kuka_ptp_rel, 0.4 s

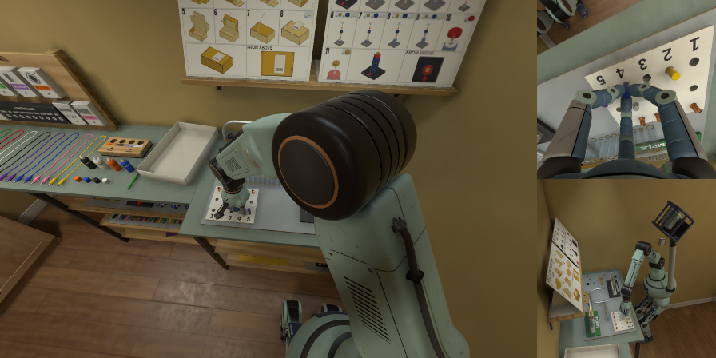R joints -44 32 101 -9 41 12, 352 358 55, 1 0 -100, 78 63 1, 7, tips 0 -11 146, 10 6 146, -10 5 145. Torso joints 274. Base. Camera 47 217 665, 60 6 -80, 10 -100 0

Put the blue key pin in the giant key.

PTP_REL {A1 0.67, A2 -5.69, A3 1.18, A4 1.06, A5 4.50, A6 -2.11}
GRIP(0.0)
